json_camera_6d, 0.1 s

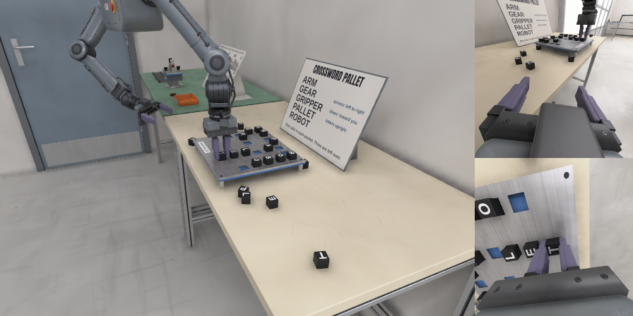R -51 -13 979, 2 90 44, -93 18 -32, 24. L -338 -189 1355, 82 39 -42, -57 52 -63, 94. Base. Camera 1324, -2 -89 -45
{"right": {"position": [-0.051, -0.013, 0.979], "rotation": [0.367, 0.406, -0.837, -0.930, 0.179, -0.322], "gripper": 0.024}, "left": {"position": [-0.338, -0.189, 1.355], "rotation": [0.028, -0.757, -0.652, -0.572, 0.523, -0.632], "gripper": 0.094}, "base": [0.000, 0.000, 0.000]}

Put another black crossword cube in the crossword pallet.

{"right": {"position": [-0.051, -0.010, 0.981], "rotation": [0.367, 0.405, -0.837, -0.930, 0.179, -0.321], "gripper": 0.039}, "left": {"position": [-0.338, -0.189, 1.355], "rotation": [0.027, -0.757, -0.652, -0.572, 0.523, -0.631], "gripper": 0.094}, "base": [0.000, 0.000, 0.000]}
